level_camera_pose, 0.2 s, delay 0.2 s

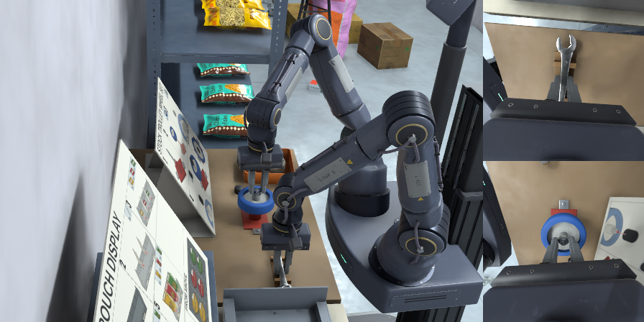R 95 923 1369, 0 100 0, -98 0 -20, 21. L 154 1002 1147, 0 100 0, -100 0 -8, 13. Camera 1025, 3 52 85, 100 -6 0
R524731592500600500402500480021 L539751537500600500400500492013

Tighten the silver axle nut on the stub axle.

R524731592500600500458500409021 L539751537500600500400500492000
